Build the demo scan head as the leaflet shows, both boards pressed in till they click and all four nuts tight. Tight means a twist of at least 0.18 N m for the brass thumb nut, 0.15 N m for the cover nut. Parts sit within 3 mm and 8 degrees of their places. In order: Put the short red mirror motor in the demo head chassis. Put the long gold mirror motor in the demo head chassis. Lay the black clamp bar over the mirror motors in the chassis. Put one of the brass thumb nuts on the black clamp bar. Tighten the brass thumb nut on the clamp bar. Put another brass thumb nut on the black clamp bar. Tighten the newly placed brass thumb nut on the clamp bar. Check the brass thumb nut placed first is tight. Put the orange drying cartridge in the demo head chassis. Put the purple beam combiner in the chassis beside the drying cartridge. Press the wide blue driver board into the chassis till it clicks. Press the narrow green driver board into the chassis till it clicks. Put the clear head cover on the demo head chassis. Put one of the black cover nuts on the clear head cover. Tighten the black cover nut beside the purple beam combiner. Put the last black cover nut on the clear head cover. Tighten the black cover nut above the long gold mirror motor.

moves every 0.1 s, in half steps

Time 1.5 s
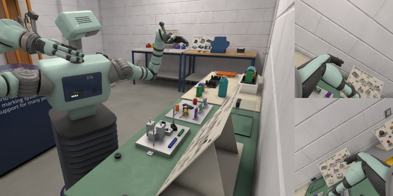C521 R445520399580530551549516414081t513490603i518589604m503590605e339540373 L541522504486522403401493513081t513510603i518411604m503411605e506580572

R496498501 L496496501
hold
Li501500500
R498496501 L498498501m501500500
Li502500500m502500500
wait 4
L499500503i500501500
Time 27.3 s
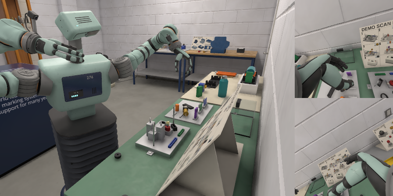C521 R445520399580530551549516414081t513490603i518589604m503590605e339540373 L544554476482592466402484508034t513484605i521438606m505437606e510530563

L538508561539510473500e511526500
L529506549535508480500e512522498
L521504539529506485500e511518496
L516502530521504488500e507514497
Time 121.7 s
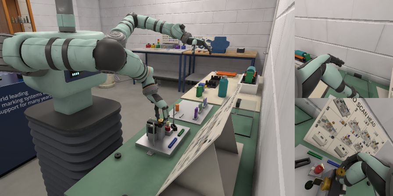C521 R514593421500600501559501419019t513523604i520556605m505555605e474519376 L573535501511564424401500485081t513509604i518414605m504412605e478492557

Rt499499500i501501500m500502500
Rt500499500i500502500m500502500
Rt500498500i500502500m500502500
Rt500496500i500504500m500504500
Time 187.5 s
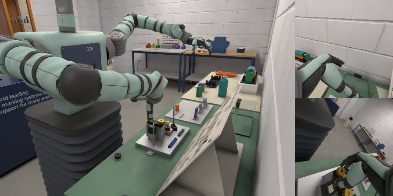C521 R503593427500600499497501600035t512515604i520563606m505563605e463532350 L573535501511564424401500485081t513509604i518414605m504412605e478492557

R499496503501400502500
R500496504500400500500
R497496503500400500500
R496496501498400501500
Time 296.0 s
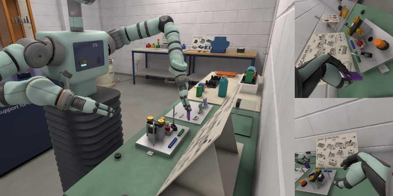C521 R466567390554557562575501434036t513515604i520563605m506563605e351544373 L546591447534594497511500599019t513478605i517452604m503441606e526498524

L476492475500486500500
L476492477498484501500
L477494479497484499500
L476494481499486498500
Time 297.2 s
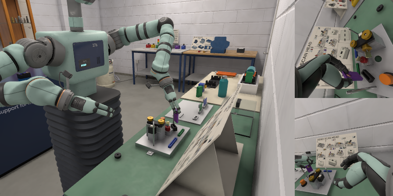C521 R466567390554557562575501434036t513515604i520563605m506563605e351544373 L530590439533594507480500598019t512479604i517453603m504442606e525501515

L486514509500494500500
L493522505
L499514503
hold
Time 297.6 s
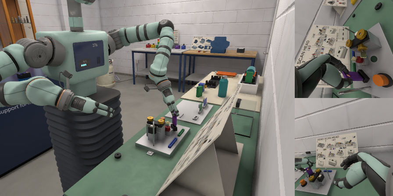C521 R466567390554557562575501434036t513515604i520563605m506563605e351544373 L529594440533594508479500598019t512479604i517453603m504442606e525504514

hold
hold
hold
hold
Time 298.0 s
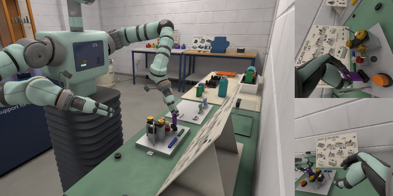C521 R466567390554557562575501434036t513515604i520563605m506563605e351544373 L529594440533594508479500598019t512479604i517453603m504442606e525504514

hold
hold
hold
L500496504
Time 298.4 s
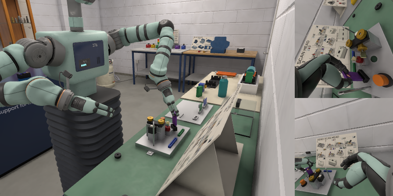C521 R466567390554557562575501434036t513515604i520563605m506563605e351544373 L529594440533594508479500598019t512479604i517453603m504442606e525504514

hold
hold
L501498502
hold
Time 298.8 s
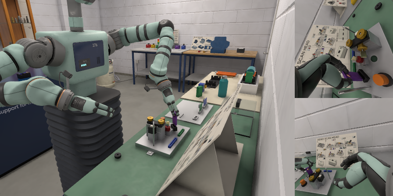C521 R466567390554557562575501434036t513515604i520563605m506563605e351544373 L529594440533594508479500598019t512479604i517453603m504442606e525504514

hold
hold
hold
hold
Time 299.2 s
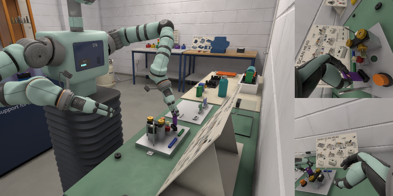C521 R466567390554557562575501434036t513515604i520563605m506563605e351544373 L529594440533594508479500598019t512479604i517453603m504442606e525504514

hold
hold
hold
hold
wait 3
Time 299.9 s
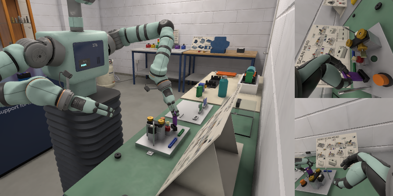C521 R466567390554557562575501434036t513515604i520563605m506563605e351544373 L529594440533594508479500598019t512479604i517453603m504442606e525504514

hold
Lt500490498m500510496
hold
L499498503498502501500
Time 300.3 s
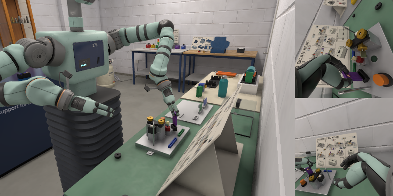C521 R466567390554557562575501434036t513515604i520563605m506563605e351544373 L529594440533594508479500598019t513479604i517453603m503442606e525504514

L500498504499506503500
L500498504498510505500
L499498503498514505500
L499498503498512505500
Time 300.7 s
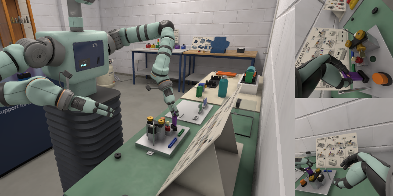C521 R466567390554557562575501434036t513515604i520563605m506563605e351544373 L529594440531595504486500599019t513479604i517453603m503442606e526504517

L501498504
hold
hold
hold
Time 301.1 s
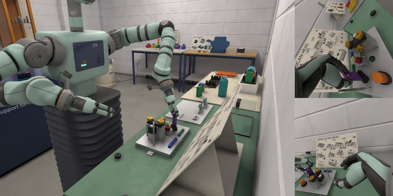C521 R466567390554557562575501434036t513515604i520563605m506563605e351544373 L529594440530595503488501599019t513479604i517453603m503442606e526505518

hold
hold
hold
hold
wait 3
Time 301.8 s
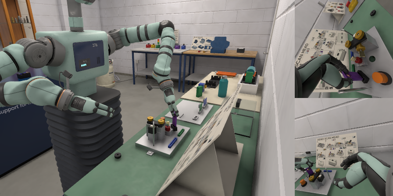C521 R466567390554557562575501434036t513515604i520563605m506563605e351544373 L529594440530595503488501599019t513479604i517453603m503442606e526505518

hold
hold
hold
hold
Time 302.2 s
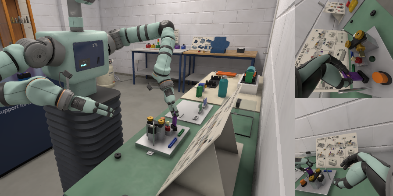C521 R466567390554557562575501434036t513515604i520563605m506563605e351544373 L529594440530595503488501599019t513479604i517453603m503442606e526505518

Lt498490498
hold
hold
hold
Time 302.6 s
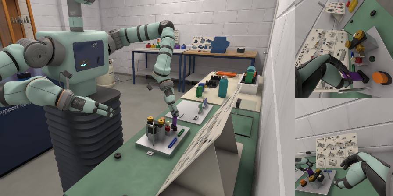C521 R466567390554557562575501434036t513515604i520563605m506563605e351544373 L529594440530595503488501599019t513479605i517453603m503442606e526505518

L497498503502504499500
L496500501504508499500
L497502503502506499500
L499504503
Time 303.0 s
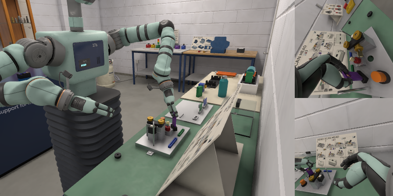C521 R466567390554557562575501434036t513515604i520563605m506563605e351544373 L529595440530595503492499600019t513479605i517453603m503442606e526504517

L501502502
L501500502
L500500504
hold
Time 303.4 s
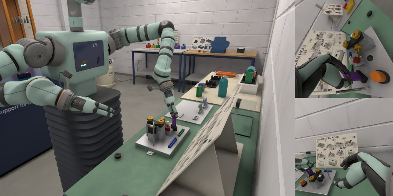C521 R466567390554557562575501434036t513515604i520563605m506563605e351544373 L529596440530595503492499600019t512479605i517453603m503442606e526505517

L498498505
L497498503
L498498501
L498498501
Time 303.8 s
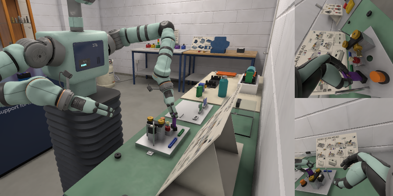C521 R466567390554557562575501434036t513515604i520563605m506563605e351544373 L529596440530595503492499600019t512479605i517453603m503442606e526505517

L499500503
hold
L501500504
L501500502
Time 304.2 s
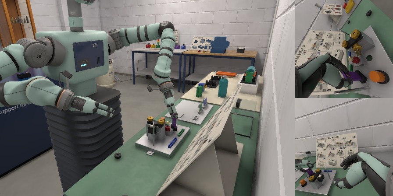C521 R466567390554557562575501434036t513515604i520563605m506563605e351544373 L529597440530595503492499600019t512479605i517453603m503442606e526506517

L499500503
hold
hold
hold
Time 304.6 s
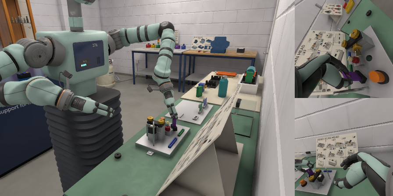C521 R466567390554557562575501434036t513515604i520563605m506563605e351544373 L529597440530595503492499600019t512479605i517453603m503442606e526506516

hold
L499502503
L499510503
L499512503
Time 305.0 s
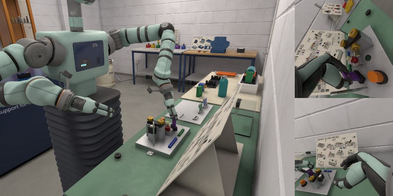C521 R466567390554557562575501434036t513515604i520563605m506563605e351544373 L529599440530595503492499600019t512479605i517453603m503442606e526507516

L501510502
L501506502
L499500503
hold
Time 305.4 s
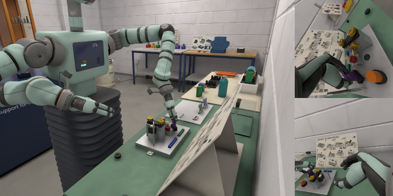C521 R466567390554557562575501434036t513515604i520563605m506563605e351544373 L529600440530595503492499600019t512479605i517453603m503442605e527509516

hold
hold
Lt498491498m501507498
Lt499497499m500503499
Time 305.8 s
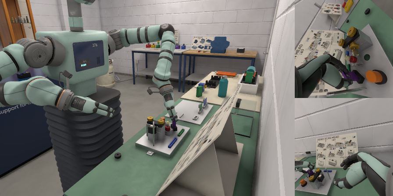C521 R466567390554557562575501434036t513515604i520563605m506563605e351544373 L529600440530595503492499600019t512479605i517453603m503442606e527509516

Lt500501500m500499500
Lt500501500i500498500m500499500
Lt500502500i500497500m500498500
Lt500502500i500497500m500498500
Lt500505500i500493501m500495500
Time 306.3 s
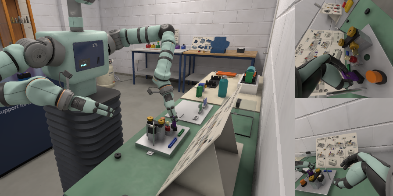C521 R466567390554557562575501434036t513515604i520563605m506563605e351544373 L529600440530595503492499600024t512482605i517451603m503440606e527509516

Lt500506500i500487502m500494500
Li500487502m500496500
Lt501502500
Li500495500
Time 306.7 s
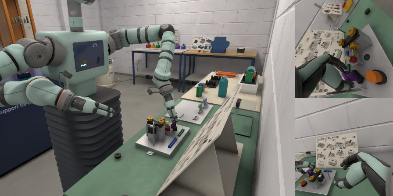C521 R466567390554557562575501434036t513515604i520563605m506563605e351544373 L529600440530595503492499600039t512487605i517437606m503434606e527509516

hold
hold
hold
hold
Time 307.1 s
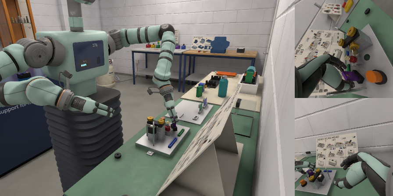C521 R466567390554557562575501434036t513515604i520563605m506563605e351544373 L529600440530595503492499600040t513487605i517435605m503434606e527509516

hold
hold
hold
hold
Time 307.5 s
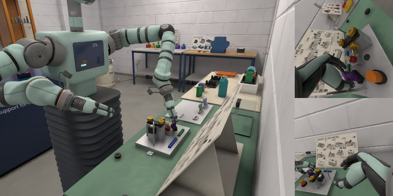C521 R466567390554557562575501434036t513515604i520563605m506563605e351544373 L529600440530595503492499600040t513487605i517435605m503434606e527509516

hold
hold
hold
hold
